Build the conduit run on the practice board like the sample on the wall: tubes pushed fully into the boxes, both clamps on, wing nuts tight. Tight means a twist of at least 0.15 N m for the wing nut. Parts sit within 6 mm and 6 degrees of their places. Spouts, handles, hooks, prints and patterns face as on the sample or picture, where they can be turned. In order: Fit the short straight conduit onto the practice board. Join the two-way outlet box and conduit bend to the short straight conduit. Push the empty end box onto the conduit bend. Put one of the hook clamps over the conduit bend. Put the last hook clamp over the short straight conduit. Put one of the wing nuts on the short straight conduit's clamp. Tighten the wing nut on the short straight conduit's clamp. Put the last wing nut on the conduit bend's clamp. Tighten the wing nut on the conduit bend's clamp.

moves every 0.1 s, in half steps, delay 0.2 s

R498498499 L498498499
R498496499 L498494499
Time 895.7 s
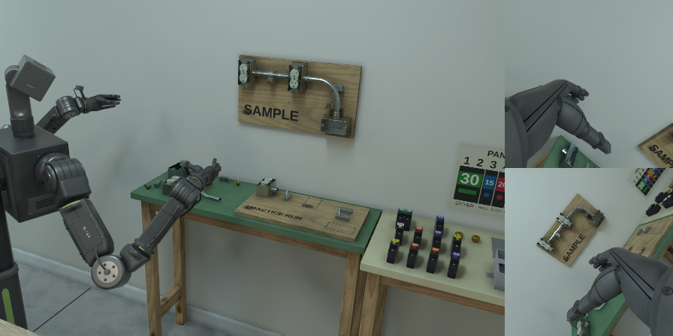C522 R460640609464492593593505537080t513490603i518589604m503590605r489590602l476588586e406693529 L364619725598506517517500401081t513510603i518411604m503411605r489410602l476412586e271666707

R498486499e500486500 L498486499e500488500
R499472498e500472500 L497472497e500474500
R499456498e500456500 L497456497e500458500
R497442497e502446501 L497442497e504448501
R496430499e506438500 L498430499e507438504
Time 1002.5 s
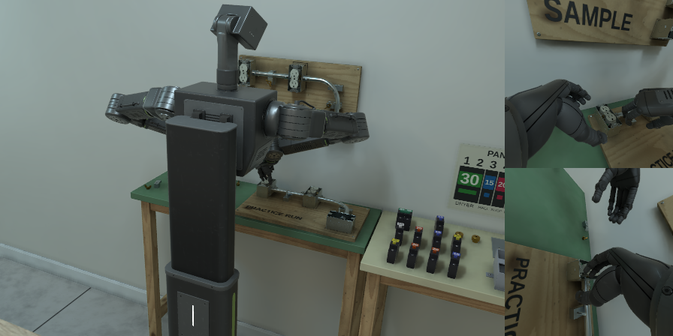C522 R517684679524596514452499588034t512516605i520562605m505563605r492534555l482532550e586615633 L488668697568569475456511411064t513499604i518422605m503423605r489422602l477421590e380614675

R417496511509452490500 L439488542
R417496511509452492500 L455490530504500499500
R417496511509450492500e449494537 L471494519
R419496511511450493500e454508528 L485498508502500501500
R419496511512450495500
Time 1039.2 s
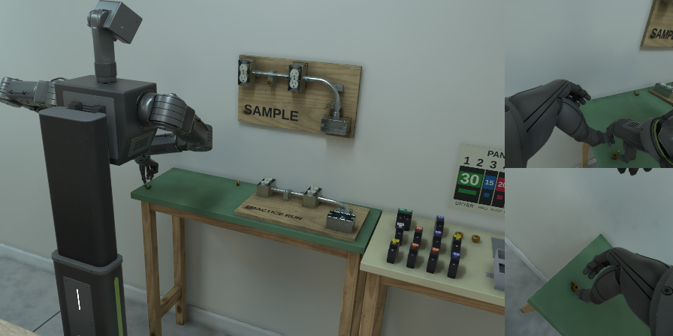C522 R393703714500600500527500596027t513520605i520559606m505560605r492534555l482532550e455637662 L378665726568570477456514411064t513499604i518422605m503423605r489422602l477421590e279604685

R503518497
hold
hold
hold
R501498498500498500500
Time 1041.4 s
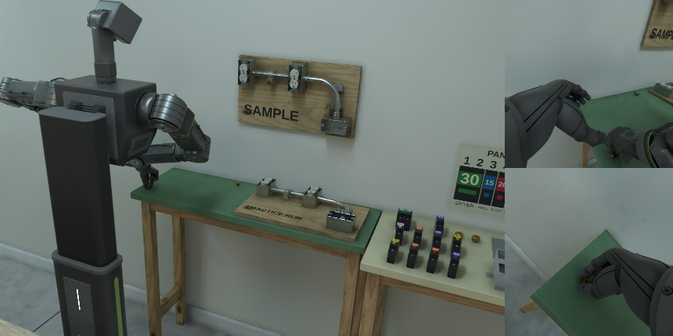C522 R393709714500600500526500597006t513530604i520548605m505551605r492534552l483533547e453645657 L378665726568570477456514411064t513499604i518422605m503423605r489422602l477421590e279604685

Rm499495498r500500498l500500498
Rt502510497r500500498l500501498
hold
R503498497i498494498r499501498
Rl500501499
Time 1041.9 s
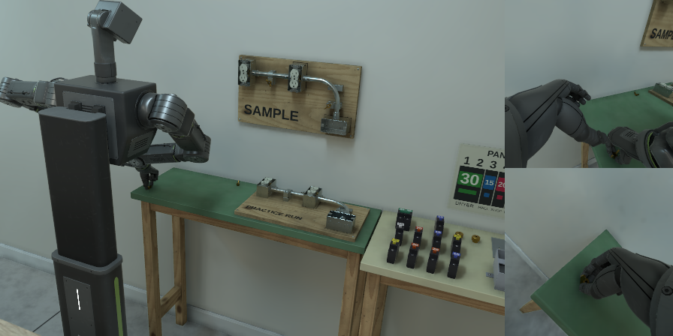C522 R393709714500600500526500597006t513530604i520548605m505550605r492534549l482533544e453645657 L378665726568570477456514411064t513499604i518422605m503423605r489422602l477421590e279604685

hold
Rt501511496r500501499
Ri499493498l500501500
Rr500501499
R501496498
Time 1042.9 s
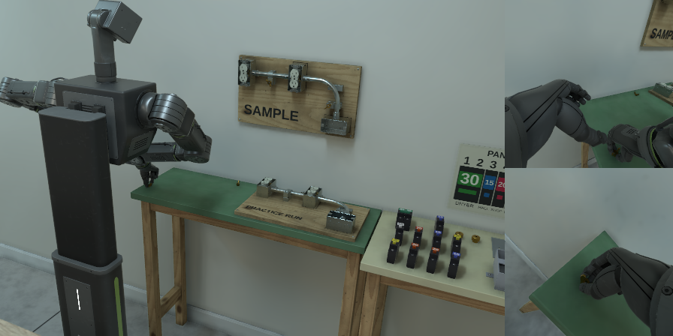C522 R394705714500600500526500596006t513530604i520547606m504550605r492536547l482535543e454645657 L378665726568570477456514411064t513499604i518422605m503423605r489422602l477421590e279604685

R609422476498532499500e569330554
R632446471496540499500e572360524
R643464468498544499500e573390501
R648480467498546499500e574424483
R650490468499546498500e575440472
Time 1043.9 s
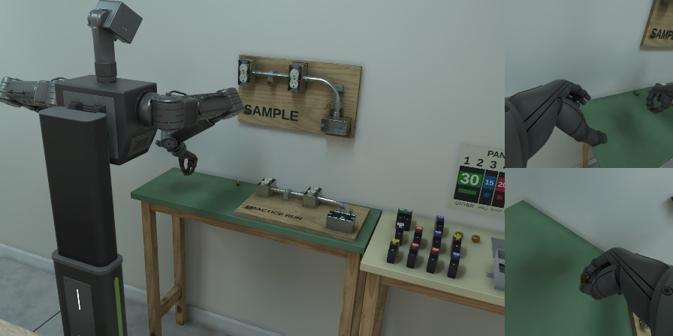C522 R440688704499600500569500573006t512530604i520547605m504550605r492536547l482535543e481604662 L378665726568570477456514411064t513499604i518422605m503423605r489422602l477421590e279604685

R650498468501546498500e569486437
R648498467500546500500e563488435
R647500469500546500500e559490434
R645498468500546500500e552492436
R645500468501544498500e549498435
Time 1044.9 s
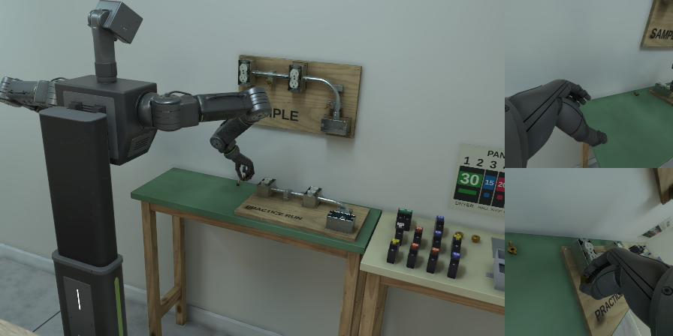C522 R499688693500600500598500518006t512530604i520547605m504550605r492536547l482535543e504597637 L378665726568570477456514411064t513499604i518422605m503423605r489422602l477421590e278604685

R643502468501544498500e512510472
R638504470501542498500e508516481
R628508471501538498500e503518490
R599514477501530498500
R567520485501522498500
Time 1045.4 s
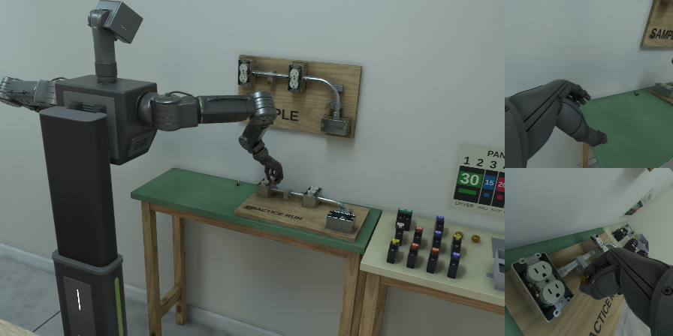C522 R528689687500600500599500487006t512530604i520547605m504550605r492536547l482535543e508599629 L378665726568570477456514411064t513499604i518422605m503423605r489422602l477421590e278604685

R536516492
hold
hold
hold
hold
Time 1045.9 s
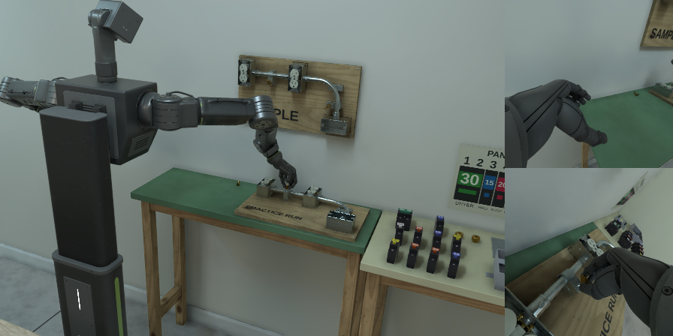C522 R539692684500600500597500475006t512530604i520547605m504550605r492536547l482535543e508603629 L378665726568570477456514411064t513499604i518422605m503423605r489422602l477421590e278604685

hold
hold
R498500499
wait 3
R499498498m501494498l501499501
Ri499494498
hold
R499498498m500495498l501499501
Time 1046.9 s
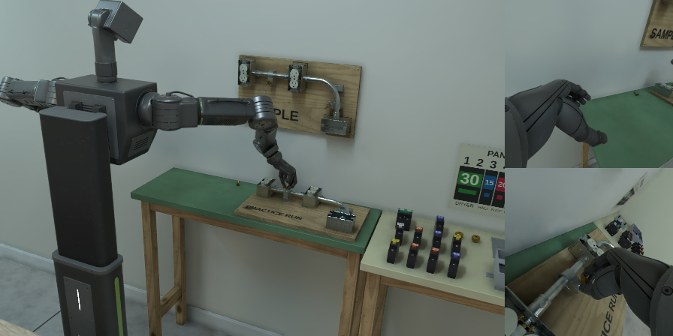C522 R539692685500600500597500475006t512530604i520547605m505550605r492536547l482535543e508603630 L378665726568570477456514411064t513499604i518422605m503423605r489422602l477421590e278604685

hold
hold
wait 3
R499504498502500494500
R496510499505500489500
R496516499e498520499
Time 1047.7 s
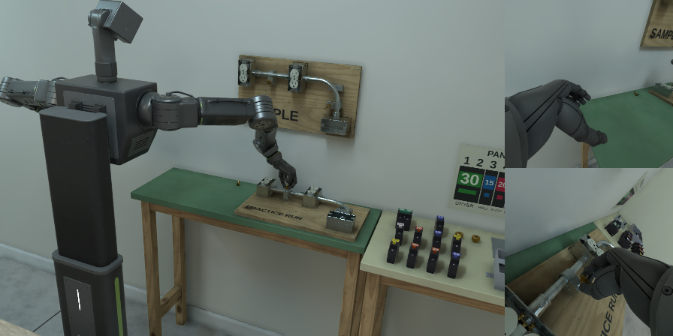C522 R539692685501600500597499475006t513530604i520547606m506551605r492536547l483534544e508603630 L378665726568570477456514411064t513499604i518422605m503423605r489422602l477421590e278604685

R498516499e498524499
R499510498
hold
hold
hold
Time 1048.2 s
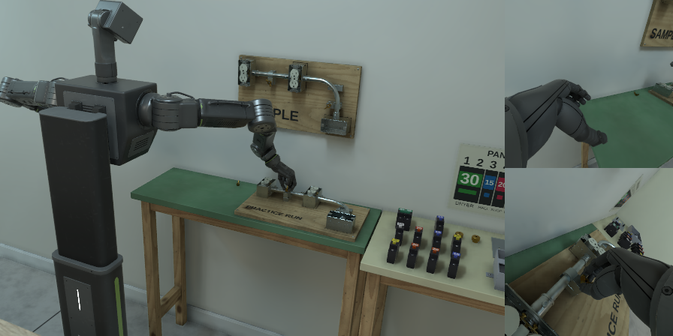C522 R539695685505600502597496475006t513531604i520548606m506551605r492536547l483534544e508606629 L378665726568570477456514411064t513499604i518422605m503423605r489422602l477421590e278604685

hold
Rt501505498i499497499m500497499
Rt500499500i500499500m500499500
Ri500501500m500501500
Rt500498500i500502500m500502500
Rt500498500i500502500m500502500
Rt500497500i500503500m500503500
Rt500495500i500507499m500505499r500498502l500500501
Ri499506499r500499502l500499502
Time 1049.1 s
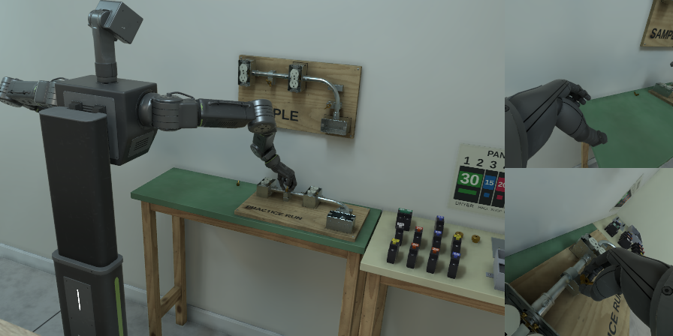C522 R539695685505600502597496475011t512528604i521551606m506554606r492536547l483534544e508606629 L378665726568570477456514411064t513499604i518422605m503423605r489422602l477421590e278604685

Ri499504500m500501500r500498506l500499504
Ri499501500m500499500
Ri500499500r500500503
Rr500500502l500500502
Rr500500502
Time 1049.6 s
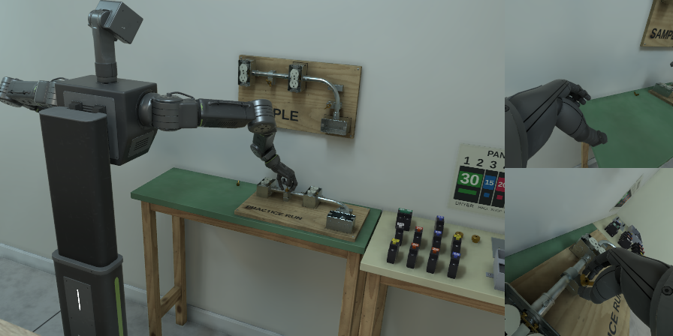C522 R539695685505600502597496475020t512524604i520556605m506557605r492534553l482532548e508606629 L378665726568570477456514411064t513499604i518422605m503423605r489422602l477421590e278604685

hold
R501494498
R501486498499500502500
R501476498499500504500
R499468498498500506500
R499466498498500508500
R499468498496500507500
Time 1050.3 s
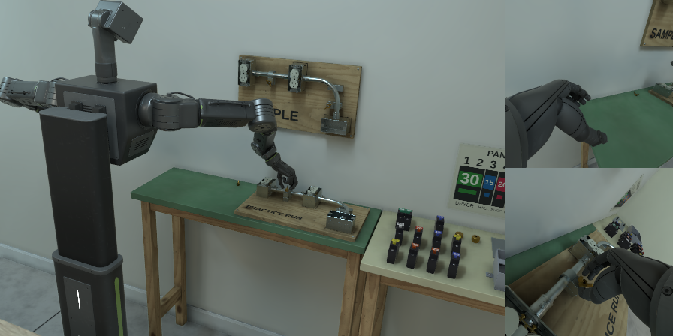C522 R539692685504600502597497475020t512524604i520556605m506556605r492534555l482532550e508605629 L378665726568570477456514411064t513499604i518422605m503423605r489422602l477421590e278604685

R501474498
hold
hold
hold
hold
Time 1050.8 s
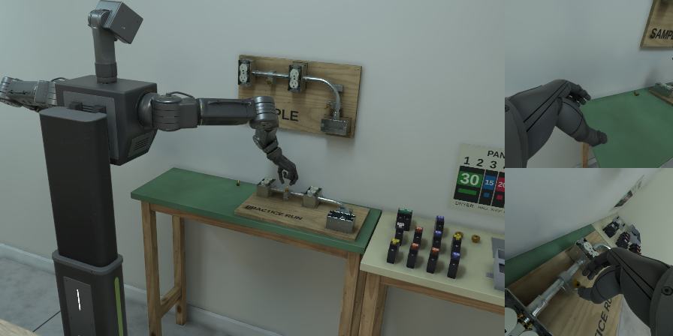C522 R539688685500600500597500475019t512524604i520556605m506556605r492534555l482532550e509602627 L378665726568570477456514411064t513499604i518422605m503423605r489422602l477421590e278604685

Ri500501500
Rt512503501i501509501m500504502r500500501
Rt533519494i502529499m500519504r500498512l500500504
Rt542535481i502550488m499547499r497519539l497507525
Rt532548467i501550480m498558487r494562541l489535538
Rt504550462i500535479m498547482r494588513l481563522
Ri500518485m498526484l485563499
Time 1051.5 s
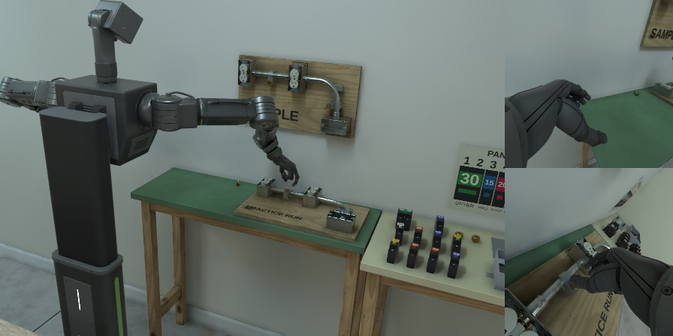C522 R539687685500600500597500475029t542538600i522583605m506576610r492533570l483532556e509602627 L378665726568570477456514411064t513499604i518422605m503423605r489422602l477421590e278604685

Rt491514489i500505495r500528488l494532492
Rt498499502i498495506m499500500r500504497l500510493
Rt498488509i492468521m499469514r501478513l501495503
Rt490477511i492440523m500428504r503443510l506469509
Rt479467507i495434514m502420474r505422481l513441493
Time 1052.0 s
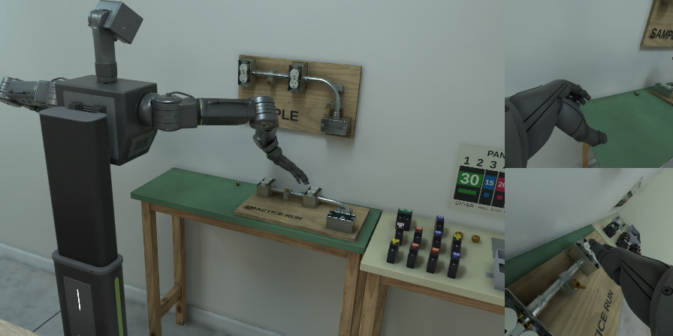C522 R539687685500600500597500475023t550585564i522617585m503624591r486616588l465596579e509602627 L378665726568570477456514411064t513499604i518422605m503423605r489422602l477421590e278604685

Rt473463496i499451502m503445458r505440459l514444471
Rt479473493m502480466r503472461l516469464
Rt488486495l507494477
Rt494496497i501497499m500499496r500499494
R503500497t497499499r500500496l500500497
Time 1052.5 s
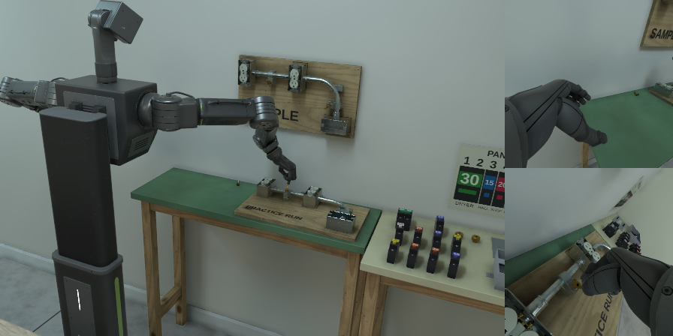C522 R539687685500600500597500475000t525544570i514544606m505537566r491534563l481533559e509602627 L378665726568570477456514411064t513499604i518422605m503423605r489422602l477421590e278604685

R517508493t499498499
R531520488t499499500
R531528488t499499500
R517532491
R501526490
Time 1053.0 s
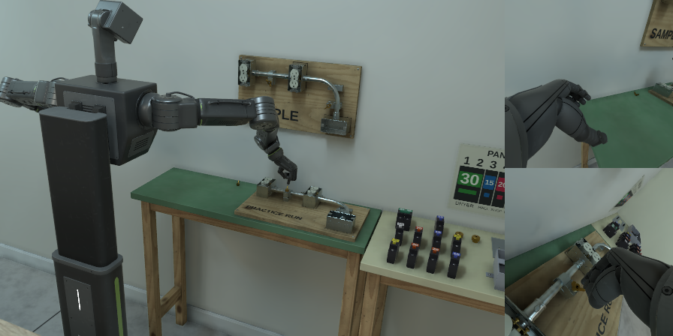C522 R542689684500600500597500475000t518538567i515539604m505536563r492534556l481532550e509604627 L378665726568570477456514411064t513499604i518422605m503423605r489422602l477421590e278604685

R489518486
R478508483
R470504483
R462500489e501490496
R458500500e497492510
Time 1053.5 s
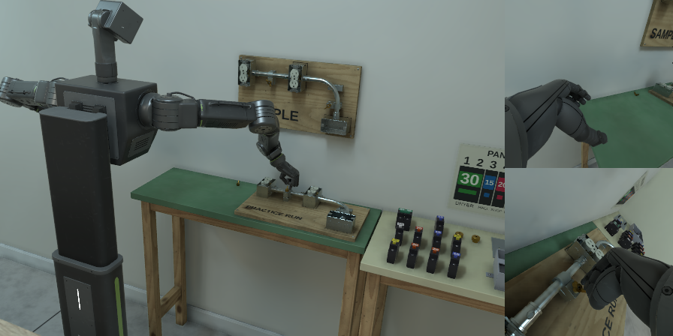C522 R541694682500600500597500475000t518537567i515539604m505536563r492534556l482532550e509605626 L378665726568570477456514411064t513499604i518422605m503423605r489422602l477421590e278604685

R464500516i499502500
R478500533
R499498537
R520498531i500501500
R534498519
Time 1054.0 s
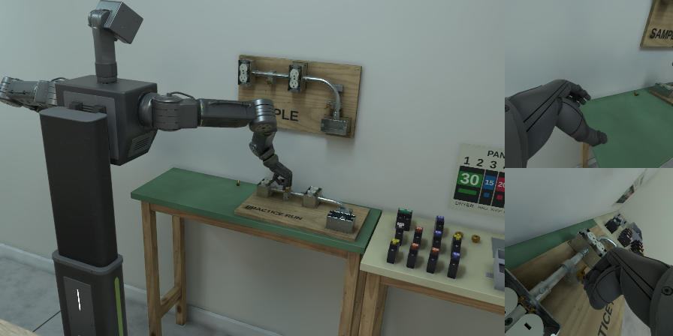C522 R535694684500600500597499475000t518537567i515540604m505536563r492534556l482532550e508605629 L378665725568570477456514411064t513499604i518422605m503423605r489422602l477421590e278604685

R539500508
R539500489i499502501
R531500472i499502501
R514500460i499503501
R491500460i499504501
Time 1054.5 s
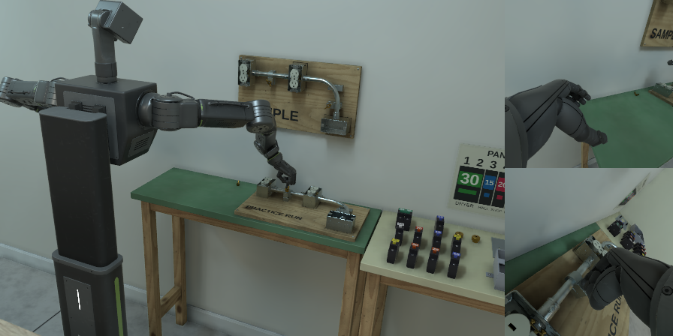C522 R541694687500600500597500475000t518537567i515538604m505536563r492534556l482532550e507607631 L378665726568570477456514411064t513499604i518422605m503423605r489422602l477421590e278604685

R472500467
R463498478i499504501
R457498496i499504501e499492504
R459498513i499503501e492494519
R472498529
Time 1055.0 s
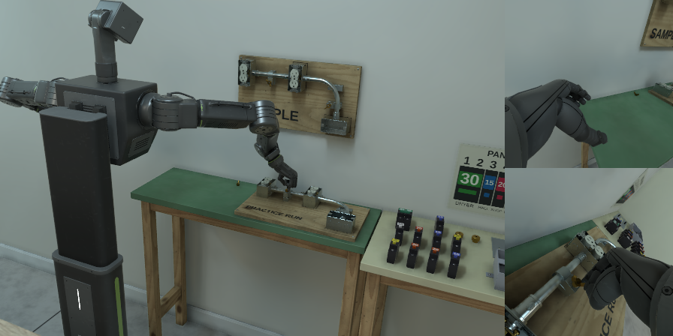C522 R540694681501600500597499475000t518537567i514540605m505536563r492534556l482532550e509606626 L378665725568570477456514411064t513499604i518422605m503423605r489422602l477421590e278604685

R493500538
R515500534
R530500526i500499499
R541500510i500498499
R543500496i500499499
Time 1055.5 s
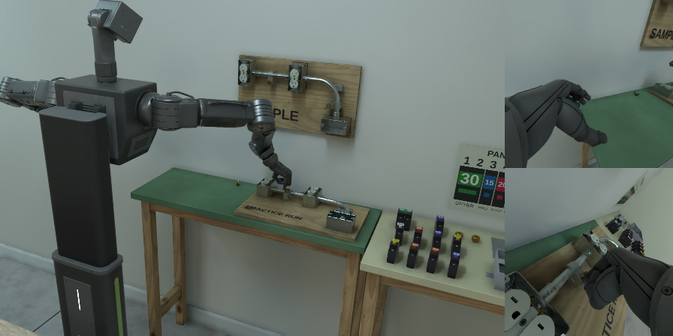C522 R536694686500600500597500475000t518537567i514544606m505536563r492534556l482532550e507606630 L378665725568570477456514411064t513499604i518422605m503423605r489422602l477421590e279604685

R534500477
R518500461
R496498459i500500501
R477498464i499502501
R463498476i500500501
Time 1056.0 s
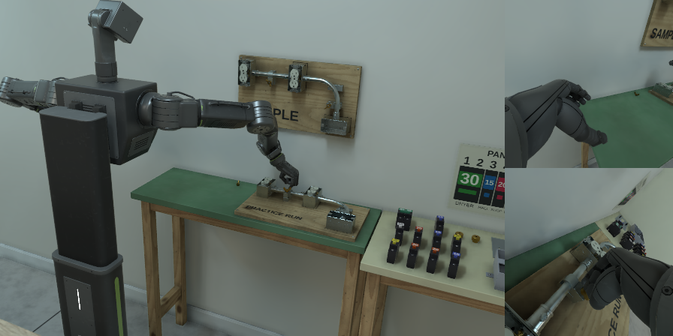C522 R543694685500600500597500475000t518537567i515540604m505536563r492534556l482532550e508607629 L378665726568570477456514411064t513499604i518422605m503423605r489422602l477421590e278604685

R458500487i500499500e502492501
R460500509i500499500
R467500526
R490498534i500497499
R511498534i500496499
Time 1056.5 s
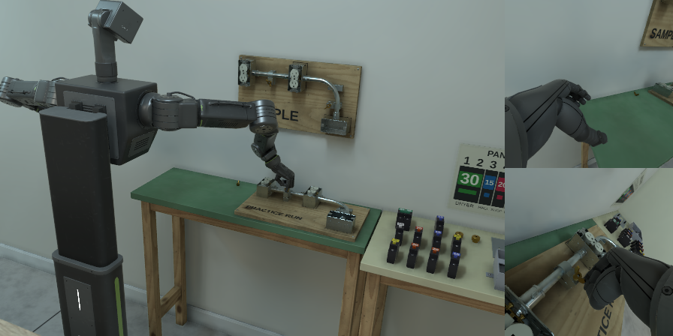C522 R537694681501600500597499475000t518537567i514543605m505536563r492534556l482532550e509605626 L378665725568570477456514411064t513499604i518422605m503423605r489422602l477421590e278604685

R527498527
R535500517i501496499
R540500499i500499500
R539500482
R523500465
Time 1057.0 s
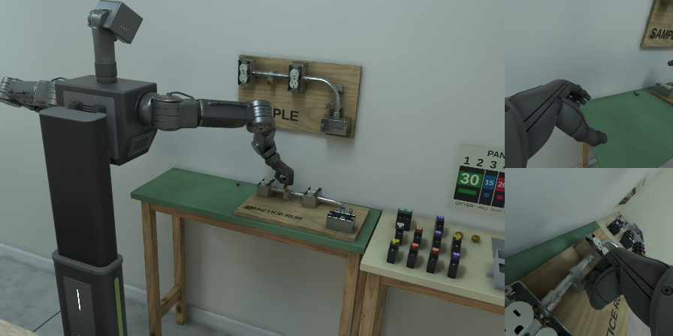C522 R539694688500600500597500475000t518537567i515538604m505536563r492534556l482532550e507607632 L378665726568570477456514411064t513499604i518422605m503423605r489422602l477421590e278604685

R502500459
R482500463
R469498472e508490486
R460500486i500501500e502492501
R458500500i500501500
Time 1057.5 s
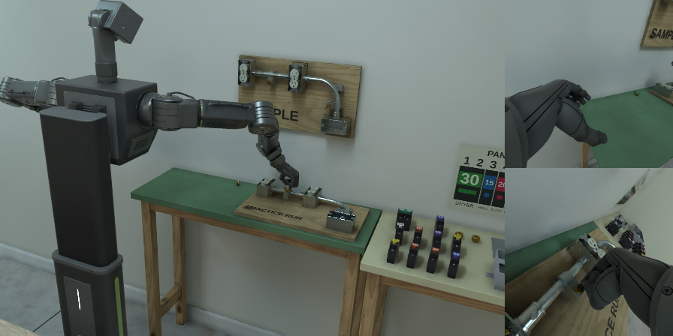C522 R542695683500600500597500475000t517537567i515538604m505536563r492534556l482532550e509606627 L378665726568570477456514411064t513499604i518422605m503423605r489422602l477421590e278604685

R469500507i499502501
hold
hold
hold
R499498498
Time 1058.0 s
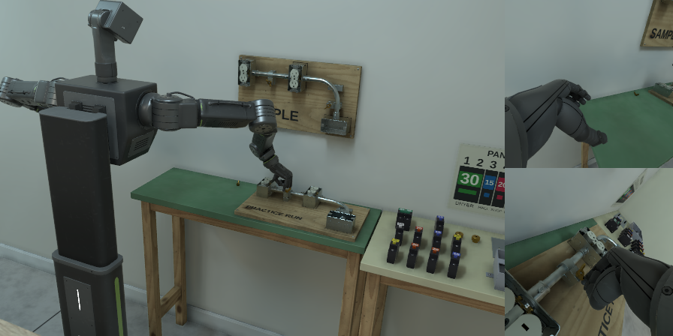C522 R536695682500600500597499475000t517537567i514540605m505536563r492534556l482532550e509605627 L378665726568570477456514411064t513499604i518422605m503423605r489422602l477421590e278604685

hold
R496498505
R495498517
R501498525
R511498526
R515498521
